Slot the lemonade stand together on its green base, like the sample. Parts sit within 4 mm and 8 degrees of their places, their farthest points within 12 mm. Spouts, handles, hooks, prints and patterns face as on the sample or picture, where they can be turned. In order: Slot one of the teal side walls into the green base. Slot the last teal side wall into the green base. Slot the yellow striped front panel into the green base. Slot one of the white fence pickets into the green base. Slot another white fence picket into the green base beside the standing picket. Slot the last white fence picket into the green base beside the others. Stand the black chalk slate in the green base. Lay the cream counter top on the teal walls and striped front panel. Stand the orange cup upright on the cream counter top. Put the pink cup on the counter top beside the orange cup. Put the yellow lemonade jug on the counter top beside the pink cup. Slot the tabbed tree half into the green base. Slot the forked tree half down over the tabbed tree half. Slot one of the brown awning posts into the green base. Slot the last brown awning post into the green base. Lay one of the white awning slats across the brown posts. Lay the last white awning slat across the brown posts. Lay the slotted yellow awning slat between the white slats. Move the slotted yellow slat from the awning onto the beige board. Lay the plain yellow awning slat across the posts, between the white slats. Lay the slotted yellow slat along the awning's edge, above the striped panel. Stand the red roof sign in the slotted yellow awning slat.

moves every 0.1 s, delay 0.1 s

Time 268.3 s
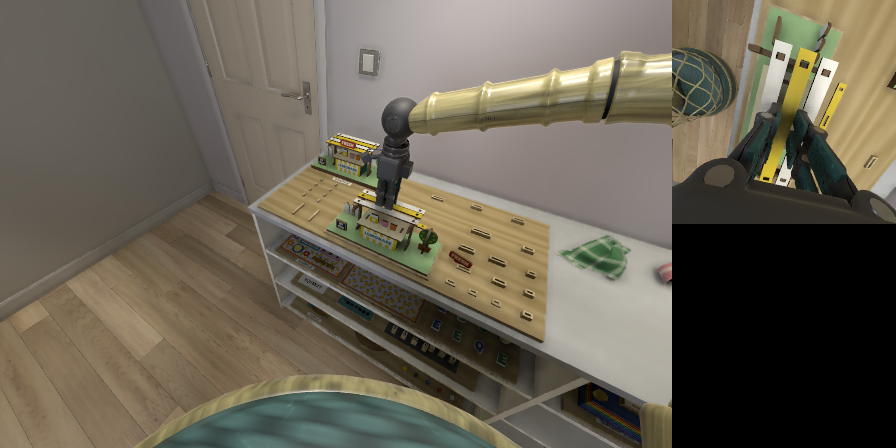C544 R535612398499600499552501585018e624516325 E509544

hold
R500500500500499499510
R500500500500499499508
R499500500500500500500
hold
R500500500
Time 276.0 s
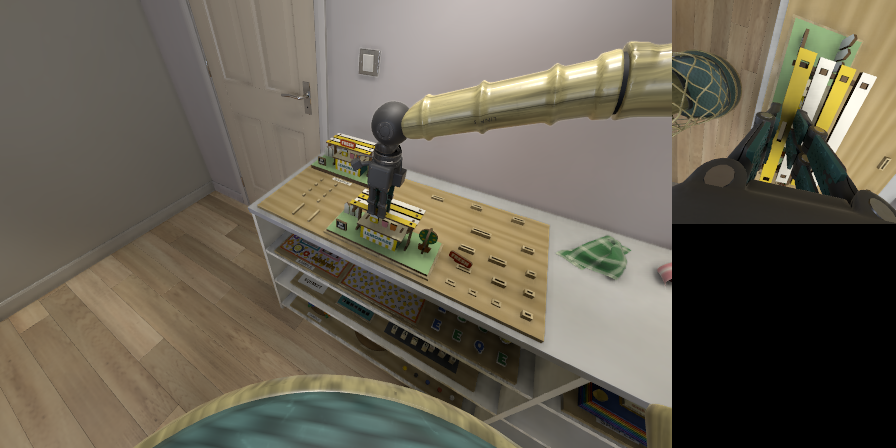C544 R528611387500600500553500585018e623512323 E509544

R500505500
hold
hold
hold
R499500500500499500510
R499500500500499500508
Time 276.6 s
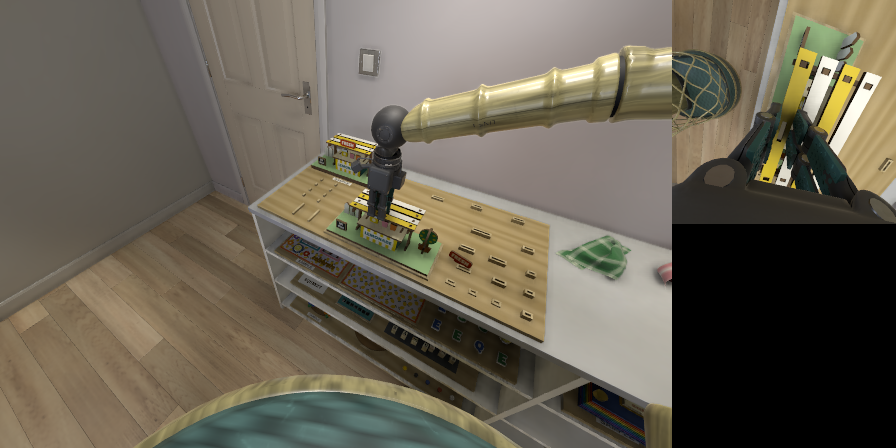C544 R528612387500600500553500585018e623513324 E509544

R500500500500500500500
hold
hold
hold
R504494498500500500508
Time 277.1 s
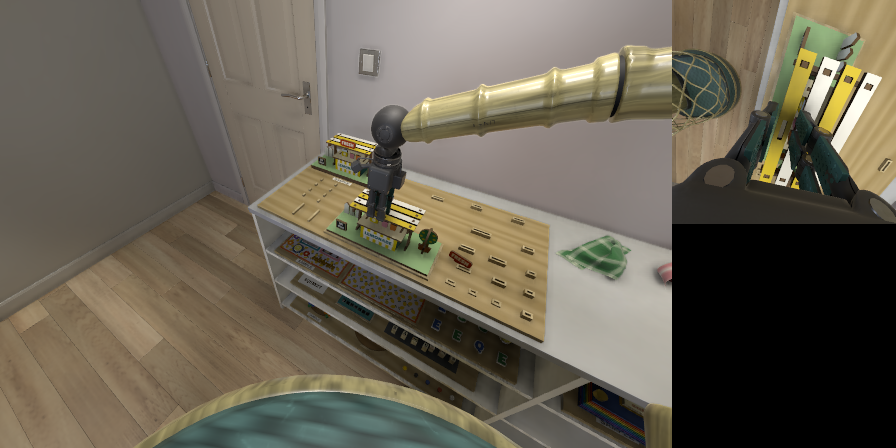C544 R528612387500600500553500585026e623513324 E509544

R511488496500501500500
R528488492500503500500
R545493488500504500500
R556497485500506500500e544507465
R560499485500507500500
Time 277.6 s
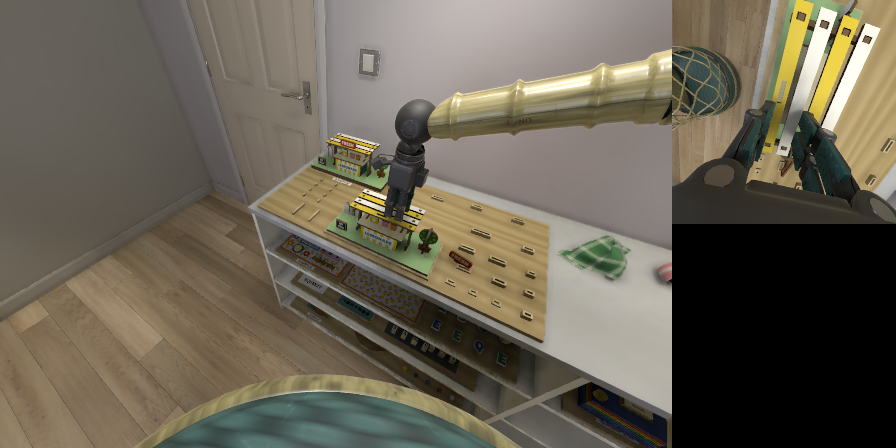C544 R543608383500600500556500583034e632512316 E509544

R559501485499507500500
R557502485499507500500
R552507486500507499500
R547511487500506499500
R541518489499505499500
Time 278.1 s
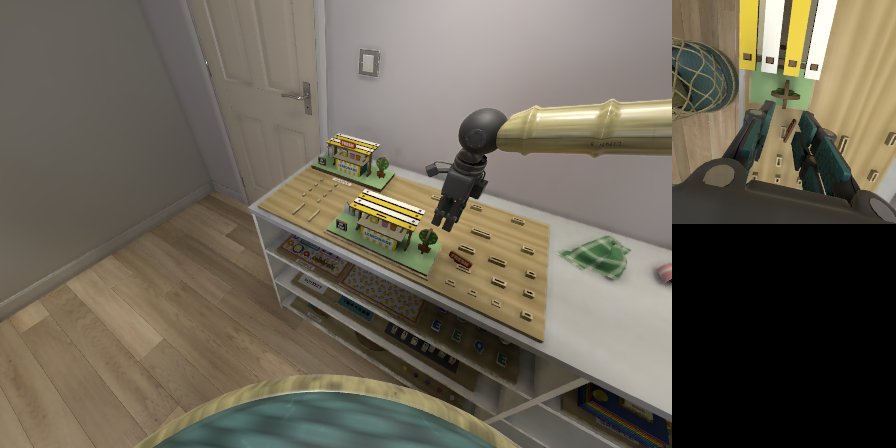C544 R576611375499600500567500574034e657520291 E509544

R535524491499505499500
R528531493500505499500
R521536494500504499500
R513537496500504500500
R507535499500503500500e504516504
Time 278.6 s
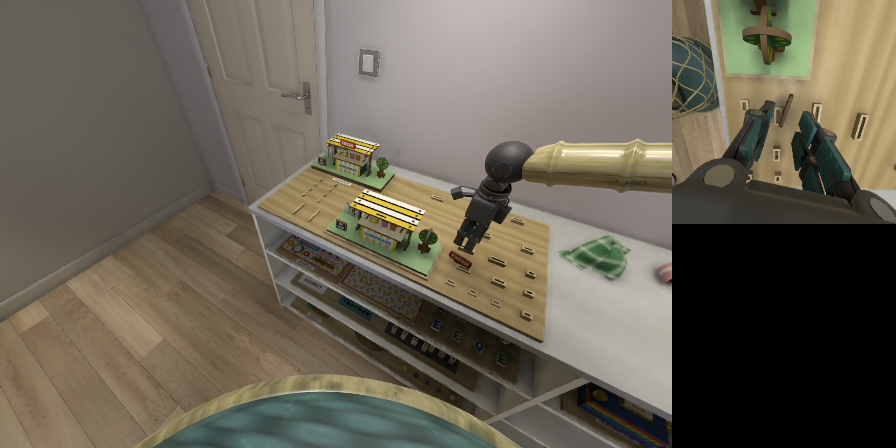C544 R589626371500600500573500568034e663527285 E509544

R503527499e501512506
R500517499500501499500e500507505
R499507500
hold
hold
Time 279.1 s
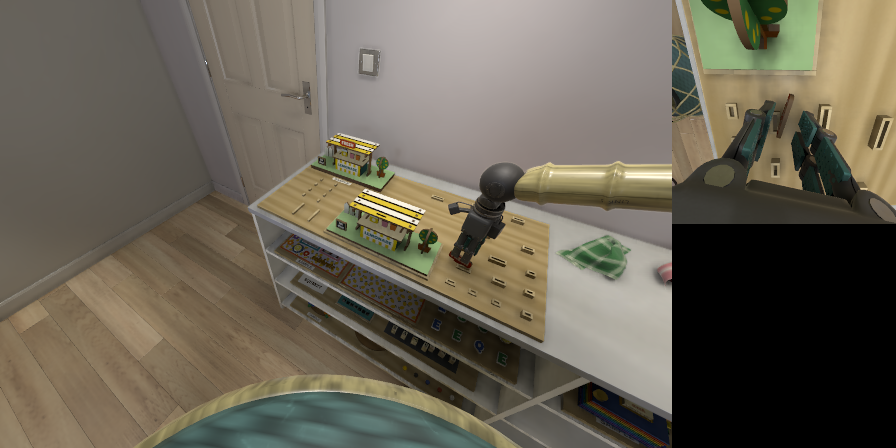C544 R591636371500600499575500567034e664532288 E509544

hold
R499504500500500500488
R499510500
R499514501
R500515501
R500513500
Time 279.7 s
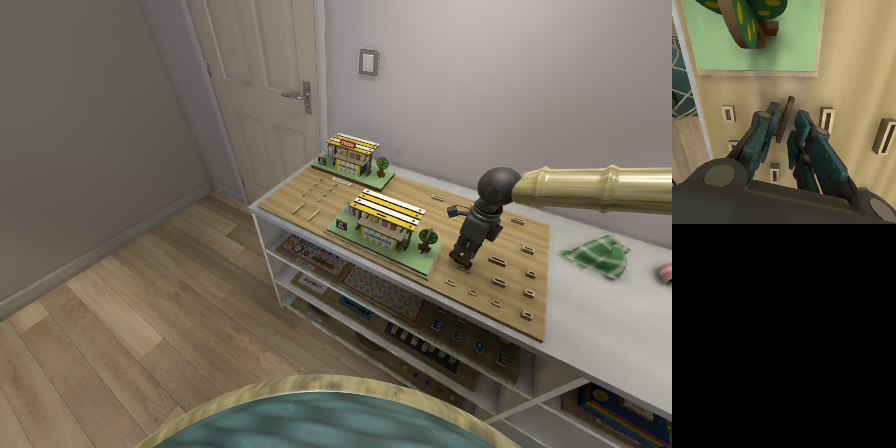C544 R590640371500600499575500567022e664533289 E509544

R499508499
R499503500
hold
R500500500
hold
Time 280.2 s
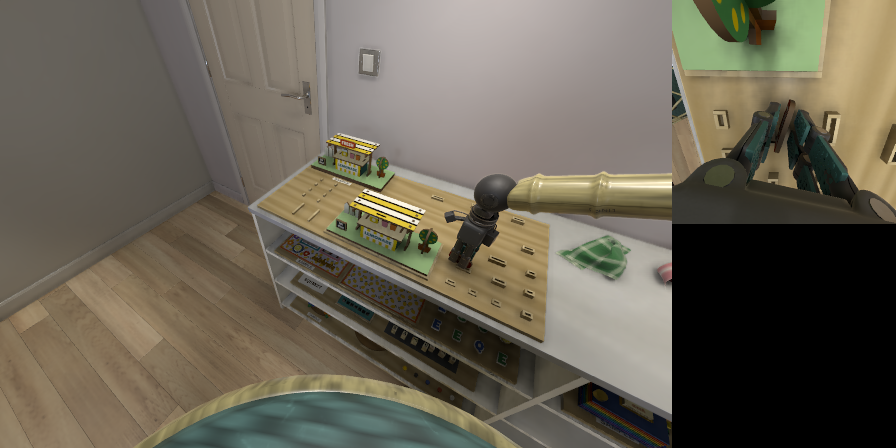C544 R590644371500600499575500567022e664534291 E509544

R500500499500501500478
hold
R499499500
hold
hold
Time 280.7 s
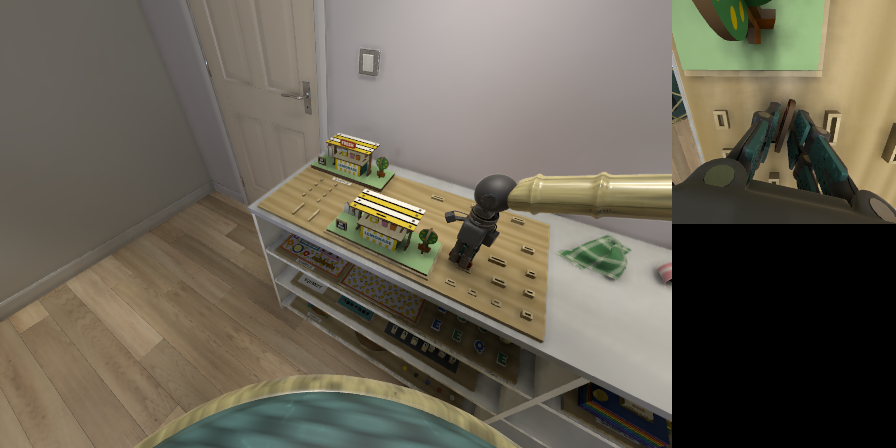C544 R590644371500600499575500566022e664534290 E509544

hold
hold
hold
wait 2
R500488500501499500500
R499474500
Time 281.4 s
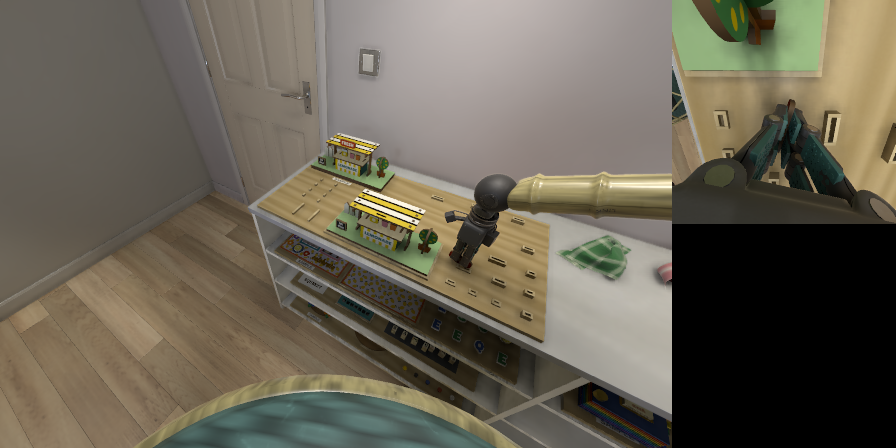C544 R590643371500600499575500566005e664534290 E509544

R497458500500498500500
R493450501499497500500
R489449503499496500500
R484452504499495500500
R477458505500495500500
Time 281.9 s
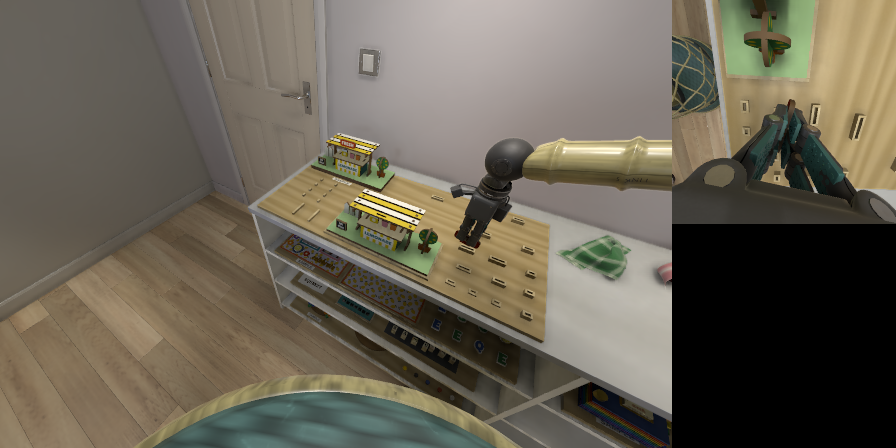C544 R586617372500600500571500571005e662524285 E509544

R470463507500495500500e485483513
R465471509500495500500
R461479510499495500500
R457487511500495500500
R452492511500494500500
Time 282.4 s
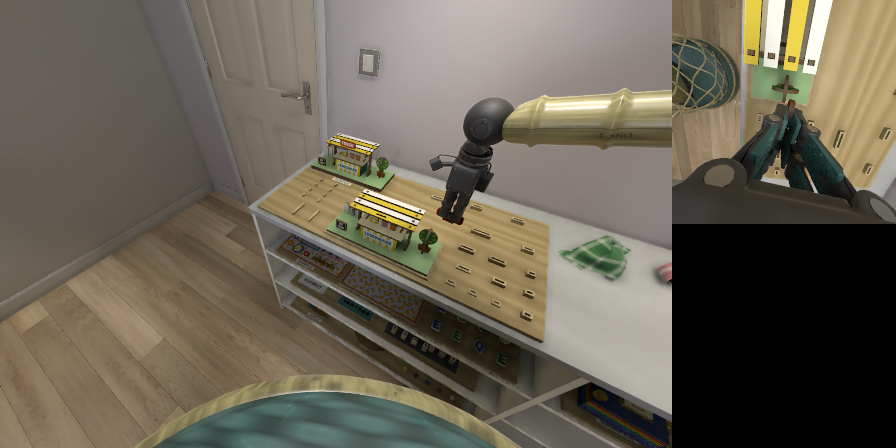C544 R570604376500600499564500577005e654516293 E509544

R447497513500494500500
R443499514500494500500
R445502514500495501500
R449503513501495501500
R460504509
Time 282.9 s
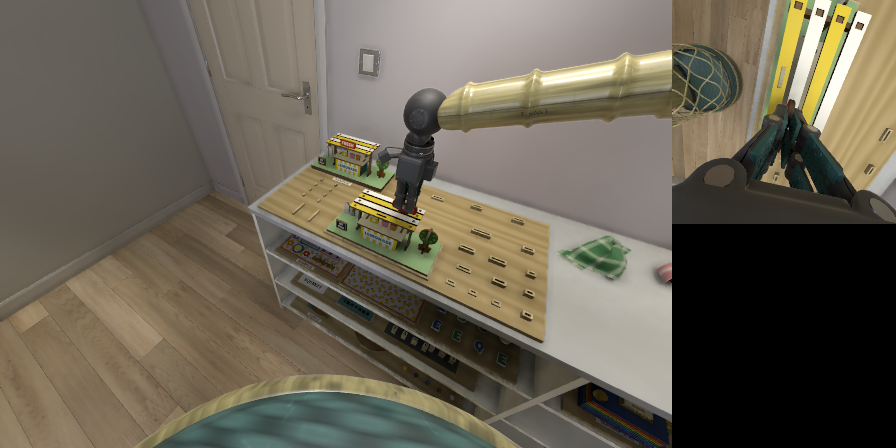C544 R539603384501600499555500583005e631510315 E509544

R470505507501498500500
R483508504
R493509502500499501500
R499506500
hold
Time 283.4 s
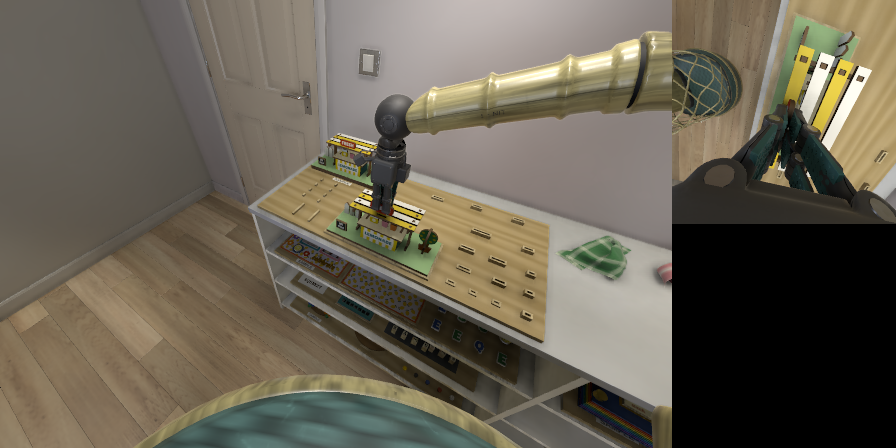C544 R530607386500600500553500585005e624510321 E509544

hold
hold
R501503500
R502507500
R501508500
